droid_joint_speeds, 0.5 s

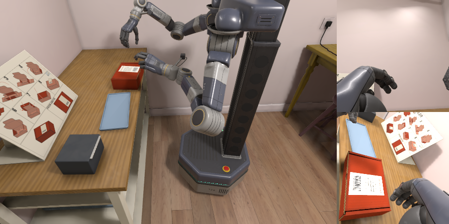R joints 32 71 -43 74 75 -93 -31, 573 -155 936, 1 2 -100, 49 87 2, 60, tips 15 10 124, 21 84 125, 4 84 125, -13 84 121, -28 86 109. L joints 76 49 -132 127 -70 -54 131, 447 74 925, 77 -53 -34, -55 -31 -77, 55, tips 15 -12 124, 24 -82 125, 7 -82 126, -10 -41 66, -21 -39 59. Torso joints 450. Base. Camera 177 931 1310, 13 -77 -63, -99 -15 -2

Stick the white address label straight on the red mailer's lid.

done
